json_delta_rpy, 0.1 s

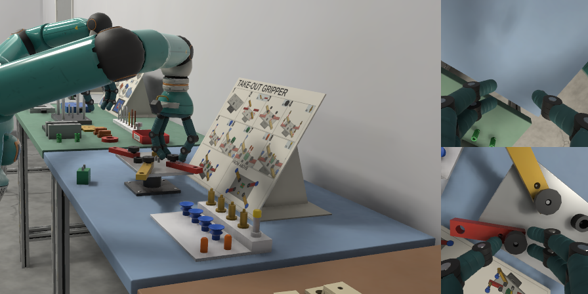R 525 -112 950, 0 0 -100, -72 70 0, 30, tips 0 -24 146, 12 23 146, -12 23 146. L 392 335 1005, 0 0 -100, -78 -63 0, 41, tips 0 30 145, 12 -29 146, -12 -29 146. Base. Camera 250 -1367 1217, 29 94 -19, 96 -29 5

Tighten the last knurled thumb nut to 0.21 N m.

{"right": {"rotation": {"roll": -0.3, "pitch": -0.3, "yaw": 12.5}}}
